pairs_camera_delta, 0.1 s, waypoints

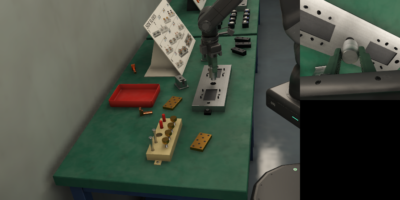R 268 -137 1582, 16 85 51, 25 47 -85, 33. Base. Camera 830, -15 -85 -51

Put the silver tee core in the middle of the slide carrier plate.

position x=-1 y=+0 z=+1 rotation rx=-0.4 ry=-0.5 rz=+0.0 grip=-33
